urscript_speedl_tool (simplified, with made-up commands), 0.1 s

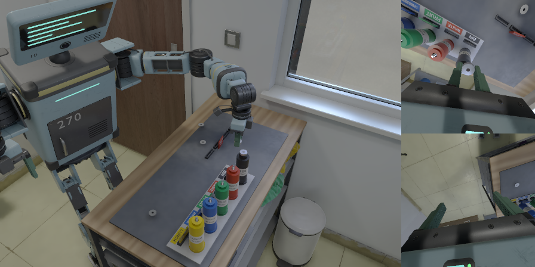R -505 667 577, 7 100 -6, 59 1 81, 110. L 142 802 924, 0 100 0, 29 0 96, 27. Base. Camera 1025, 0 64 77, 100 0 0

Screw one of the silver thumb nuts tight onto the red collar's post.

right: speedl(in_tool([0.000, 0.000, 0.000, 0.00, 0.00, 0.00]), a=5)
right: rq_move(0)
left: speedl(in_tool([-0.029, -0.219, -0.048, -0.01, -0.03, 0.43]), a=5)
left: rq_move(206)
set_base([0.000, 0.000, 0.00])
